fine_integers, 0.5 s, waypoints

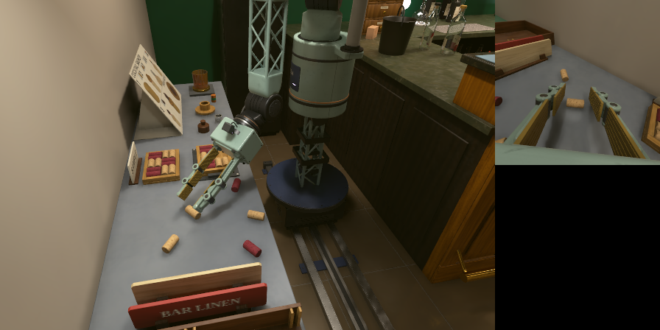R 663 713 63, 70 48 -53, 56 -83 0, 60. Base. Camera 640 1371 625, -16 -80 -58, -98 20 -1
66257,71313,6277,-24113,-7441,-13350,6030,0,0,0

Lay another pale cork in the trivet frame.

66198,71337,4292,-24004,-7592,-13303,6002,-8,-10,-1
